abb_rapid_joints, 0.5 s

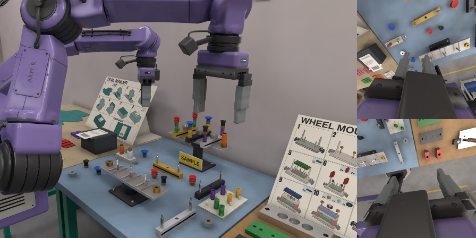R joints 165 -15 -51 91 56 -111 -14, 386 -442 337, 0 0 -100, 0 -100 0, 94. L joints 135 -4 56 55 4 -114 51, 528 -25 264, -1 0 -100, -54 -84 1, 34. Torso joints 676. Base. Camera -80 -779 477, 69 67 -27, 70 -71 4
T_ROB_R: MoveAbsJ [165.4,-14.7,-51.1,91.1,56.3,-110.5,-13.5], vmax, fine, tool0;
T_ROB_R: g_MoveTo 94.0;
T_ROB_L: MoveAbsJ [134.8,-3.8,56.1,54.8,3.7,-114.0,50.7], vmax, fine, tool0;
T_ROB_L: g_MoveTo 33.9;
Set_torso [675.7];
Set_base [0.0,0.0,0.0];

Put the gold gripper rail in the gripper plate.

T_ROB_R: MoveAbsJ [165.4,-14.7,-51.1,91.2,56.3,-110.5,-13.6], vmax, fine, tool0;
T_ROB_L: MoveAbsJ [122.2,-9.2,60.1,47.3,-8.4,-109.0,27.5], vmax, fine, tool0;
Set_base [0.2,0.0,0.0];
